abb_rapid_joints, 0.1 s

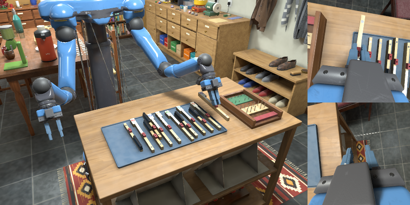R joints 22 33 100 14 -98 -17, 653 -395 128, 61 1 -79, 2 -100 0, 34. L joints 16 45 77 12 -87 -17, 752 369 130, 61 -4 -79, -6 -100 0, 12. Torso joints 546. Base. Camera 1558 -345 775, -78 35 -52, 43 90 -2
T_ROB_R: MoveAbsJ [22.1,33.0,100.2,14.0,-98.2,-16.7], vmax, fine, tool0;
T_ROB_R: g_MoveTo 34.4;
T_ROB_L: MoveAbsJ [16.4,45.1,76.9,11.9,-86.6,-16.7], vmax, fine, tool0;
T_ROB_L: g_MoveTo 11.5;
Set_torso [545.8];
Set_base [0.0,0.0,0.0];

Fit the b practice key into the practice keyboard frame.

T_ROB_L: MoveAbsJ [21.0,48.1,71.1,14.1,-84.3,-20.6], vmax, fine, tool0;
T_ROB_L: g_MoveTo 0.0;
Set_base [0.1,-0.1,0.0];
